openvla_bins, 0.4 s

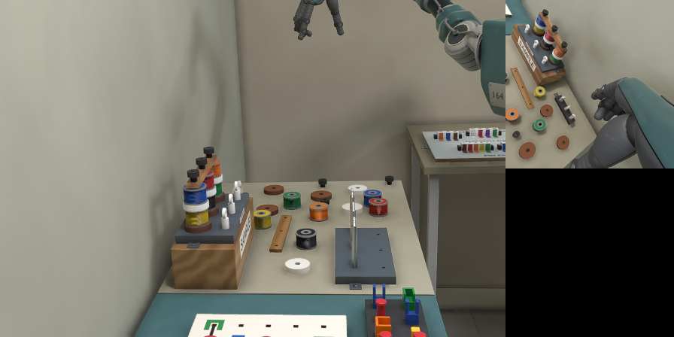R 172 -343 1650, 6 95 30, -91 18 -38, 86, tips 15 -12 123, 18 105 124, 4 73 119, -13 81 121, -27 92 107. Base. Camera 620, -6 -95 -30

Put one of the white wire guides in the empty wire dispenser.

128 128 128 128 128 128 190 128 128 128 127 128 128 129 120 108 129 115 97 131 105 93 128 128 128
